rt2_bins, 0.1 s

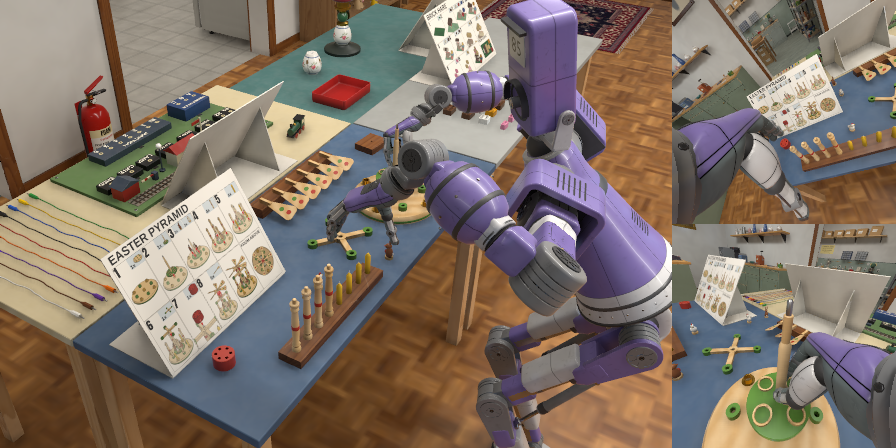R 495 -288 124, -7 47 -88, 98 21 4, 3, tips 15 34 124, 16 59 125, 7 45 62, -10 43 56. L 419 353 340, 0 0 -100, -100 0 0, 96, tips 15 12 123, 21 -106 124, 4 -106 125, -13 -107 122. Base. Camera 149 1447 1167, 23 -78 -58, -96 -29 0

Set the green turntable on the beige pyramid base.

0 128 128 126 127 128 131 255 128 128 128 128 128 128 128 128 128 128 128 128 128 128 128 128 128 128 0 128 128 128 128 128 128 128 128 128 128 128 128 128 128 128
